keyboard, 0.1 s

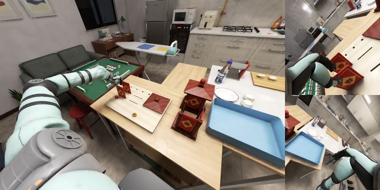R 449 182 17, 0 100 -1, 83 1 55, 81, tips 13 -10 103, 18 89 104, 3 90 105. L -213 457 611, 3 100 5, -48 6 -87, 27, tips 13 -19 104, 18 -58 106, 4 -59 105. Base. Head 33 38. Camera 610, -4 68 73, 100 6 0

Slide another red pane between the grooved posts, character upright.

L> d1 f9 x7 thumb 0 -1 0 index 0 2 -1 middle 0 2 0
